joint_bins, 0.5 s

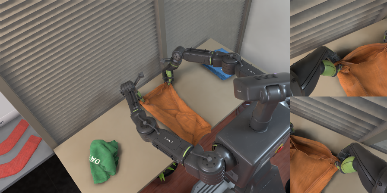R joints 81 14 -91 37 98 -64 30, 643 -103 32, -41 34 -85, 90 0 -44, 0, tips 16 45 122, 20 59 125, 4 59 125, -12 53 122, -28 55 109. L joints 79 12 -84 34 91 -66 29, 649 94 37, -41 -34 -85, -90 0 43, 0, tips 16 -47 121, 21 -60 125, 4 -60 124, -13 -55 121, -27 -57 109. Torso joints 479. Base. Camera -163 561 1290, 52 -31 -79, -63 -76 -12

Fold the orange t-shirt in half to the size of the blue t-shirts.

128 120 129 124 125 128 133 0 128 128 128 128 128 128 128 128 128 128 128 128 128 128 128 128 122 128 125 126 128 131 0 128 128 128 128 128 128 128 128 128 128 128 128 128 128 128 128 128 128 128
